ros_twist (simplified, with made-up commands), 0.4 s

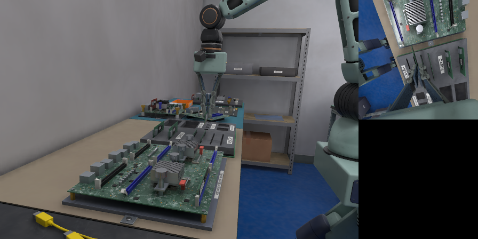R 446 -39 105, 0 0 -100, 100 0 0, 2. Base. Camera 354 792 252, 21 -96 -21, -97 -22 3

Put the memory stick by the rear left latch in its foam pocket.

twist: {linear: {x: -0.037, y: -0.112, z: -0.106}, angular: {x: 0.00, y: 0.00, z: 0.00}}
gripper: {position: 0.000}
cmd_vel: {linear: {x: 0.000, y: 0.000}, angular: {z: 0.000}}
